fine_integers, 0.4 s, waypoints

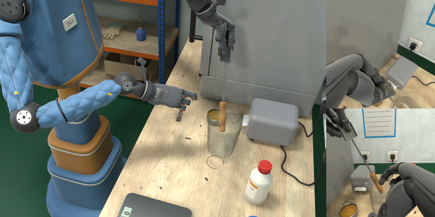R 565 -137 1115, 31 61 -73, 95 -24 21, 39, tips 17 7 119, 27 83 118, 6 44 75, -13 40 67. L 675 -29 1260, 29 -43 -85, -46 -84 27, 0, tips 16 -39 123, 24 -51 124, 6 -54 124, -13 -48 121. Camera 751 -948 1834, -22 70 -68, 95 30 0
56493,-13675,111485,-20511,-17384,-9809,3948,1738,746,11910,2705,8297,11774,560,4391,7472,-1311,4040,6694,67549,-2910,126043,26449,-5778,5532,0,1636,-3906,12285,2386,-5140,12447,560,-5390,12375,-1268,-4832,12075

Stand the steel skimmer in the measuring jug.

54677,-7968,103485,-21663,-18679,-6025,2459,1738,1804,10730,2605,7300,10866,560,4366,7460,-1335,4028,6771,67698,-3402,119043,26728,-5813,5551,2,2357,-7008,10682,2197,-3059,11376,560,-4414,11867,-1293,-4823,12134
